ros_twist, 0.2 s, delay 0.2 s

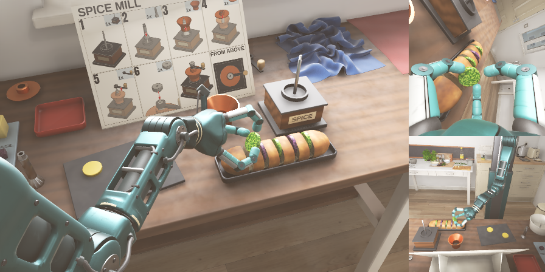R 457 -375 91, 7 -92 -38, -85 -25 46, 42, tips 0 -33 138, 20 11 135, -28 16 138. Base. Camera -111 -169 681, 71 -12 -70, -19 -98 -3

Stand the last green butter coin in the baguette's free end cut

twist: {linear: {x: 0.000, y: 0.020, z: -0.011}, angular: {x: 0.00, y: 0.00, z: 0.00}}
gripper: {position: 0.027}
thumb: {thumb_x: 0.000, thumb_y: 0.000, thumb_z: 0.000}
index: {index_x: 0.000, index_y: 0.000, index_z: 0.000}
middle: {middle_x: 0.000, middle_y: 0.000, middle_z: 0.000}
cmd_vel: {linear: {x: 0.000, y: 0.000}, angular: {z: 0.00}}
